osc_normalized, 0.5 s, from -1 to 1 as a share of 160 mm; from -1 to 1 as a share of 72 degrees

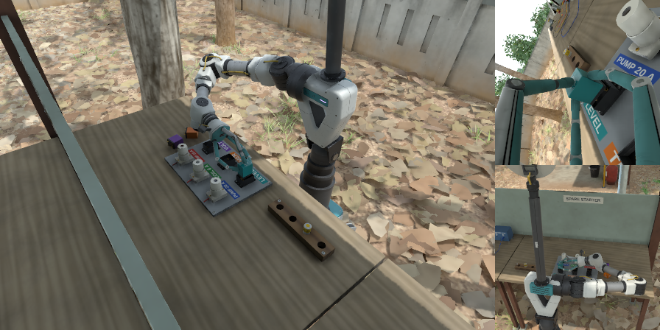R 427 -7 88, 0 96 -28, 2 -28 -96, 30, tips 0 -12 195, 24 10 199, -24 10 199. Base. Camera 897 639 775, -45 -60 -65, -80 60 1

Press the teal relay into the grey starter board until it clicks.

[-0.002, -0.002, -0.129, 0.000, 0.000, 0.000, 0.64, 0.000, 0.000, 0.000, 0.000, 0.000, 0.000, 0.000, 0.000, 0.000, 0.000, 0.000, 0.000]
